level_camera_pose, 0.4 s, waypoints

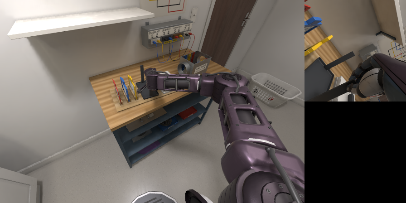R -10 418 563, 16 85 50, -35 -42 83, 2, tips 12 31 105, 18 45 102, 3 47 102, -8 34 56, -18 33 50. Base. Camera 568, 0 73 68, 100 0 0
R497604391516585550465458583002t500500500i500500500m500500500r500500500l500500500 B500500500

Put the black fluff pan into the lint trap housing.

R497600391516585550465458583000t502516494i500493497m500494497
